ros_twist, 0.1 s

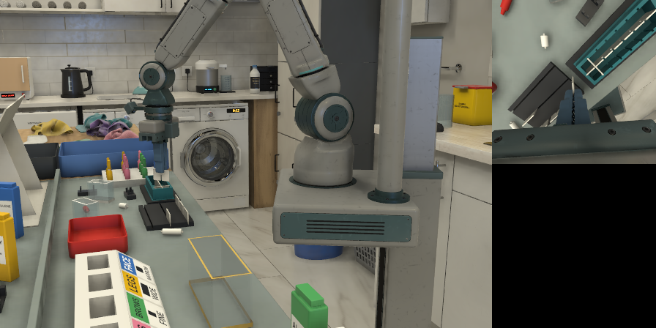R 458 38 101, 0 0 -100, -29 -96 0, 1. Base. Camera 110 1258 381, 11 -97 -21, -99 -11 -1

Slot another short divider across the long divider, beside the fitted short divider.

twist: {linear: {x: 0.055, y: -0.157, z: -0.006}, angular: {x: 0.00, y: 0.01, z: 1.71}}
gripper: {position: 0.000}
cmd_vel: {linear: {x: 0.000, y: 0.000}, angular: {z: 0.00}}
